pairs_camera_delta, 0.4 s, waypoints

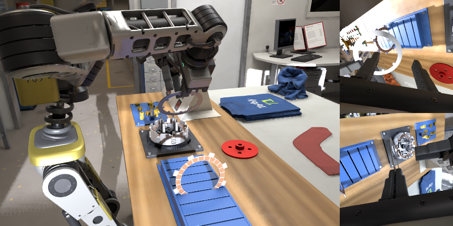R 38 -56 664, -14 49 86, -19 -87 46, 1. L 13 -67 781, 18 93 -31, 38 23 90, 66. Base. Camera 468, -2 -93 -37

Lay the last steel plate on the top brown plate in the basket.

R: position x=-10 y=-8 z=+36 rotation rx=+5.7 ry=-0.6 rz=+1.3 grip=-1 | L: position x=+2 y=-4 z=-12 rotation rx=-3.0 ry=+1.6 rz=-0.8 | base forward=+0 left=+0 turn_left=+0.0
